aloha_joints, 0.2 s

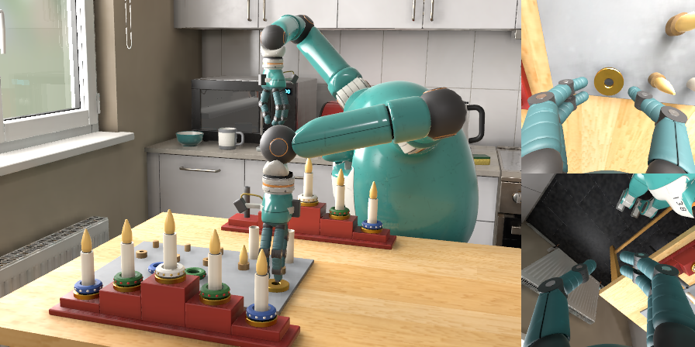R joints 151 77 -109 127 -48 81 133, 299 -173 250, -1 -1 -100, -42 91 0, 34, tips 0 -26 146, 12 24 146, -12 25 147. L joints 67 100 -66 96 -79 77 -100, 405 515 51, 1 2 -100, -38 -93 -2, 57, tips 0 38 146, 12 -37 147, -12 -36 146. Torso joints 475. Base. Camera 611 1651 467, -15 -97 -20, -99 15 1
[1.162, 1.747, -1.154, 1.674, -1.381, 1.341, -1.738, 0.45, 0.000, 0.038, 0.146, 0.012, -0.037, 0.147, -0.012, -0.036, 0.146, 2.634, 1.343, -1.905, 2.214, -0.838, 1.415, 2.317, 0.27, 0.000, -0.026, 0.146, 0.012, 0.024, 0.146, -0.012, 0.025, 0.147, 0.475, 0.000, 0.000, 0.000]

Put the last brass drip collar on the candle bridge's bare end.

[1.157, 1.745, -1.156, 1.678, -1.385, 1.332, -1.733, 0.45, 0.000, 0.038, 0.146, 0.012, -0.037, 0.147, -0.012, -0.036, 0.146, 2.634, 1.343, -1.905, 2.213, -0.838, 1.415, 2.317, 0.27, 0.000, -0.026, 0.146, 0.012, 0.025, 0.146, -0.012, 0.025, 0.146, 0.475, 0.000, 0.000, 0.000]
